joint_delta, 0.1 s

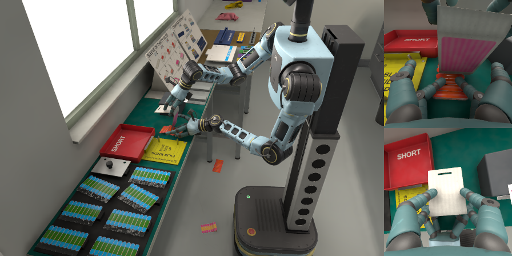R joints 37 10 -42 98 12 -98 152, 551 -61 924, 49 -1 -87, -29 -95 -15, 40, tips 18 -27 131, 19 30 133, -19 39 131, -19 -40 131. L joints 4 2 -44 87 -56 -35 155, 537 -29 830, 93 -21 -30, -22 -98 1, 112, tips 19 82 123, 19 -66 131, -19 -12 129, -19 22 132. Torso joints 713. Base. Camera 335 1083 1675, 9 -79 -60, -100 -8 -3

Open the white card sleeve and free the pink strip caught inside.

R477520523529515522499485t500500500i500495500m500495500r500515498 L500498501489497501506500t500500500i500501500m500500500r500498500 B500500500
